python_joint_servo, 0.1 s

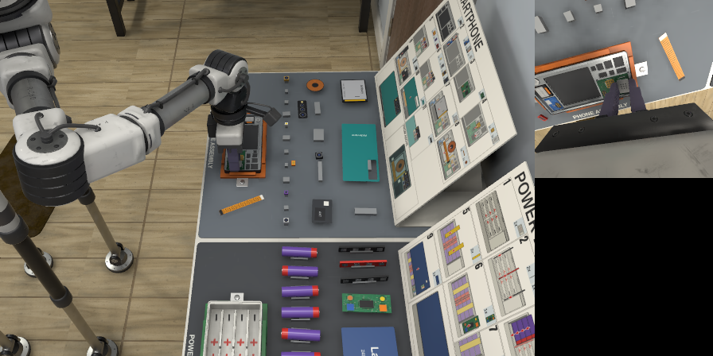R joints 72 99 -100 130 88 -82 59, 604 -76 27, -1 -10 -99, -2 -99 10, 18. Torso joints 603. Base. Camera 705 -830 936, -3 61 -79, 100 0 -4
arm.servo_j([1.252, 1.722, -1.740, 2.261, 1.530, -1.434, 1.024])
arm.gripper.move(0.018)
torso.move(0.603)
base.move(0.000, 0.000, 0.000)

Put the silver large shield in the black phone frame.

arm.gripper.move(0.033)
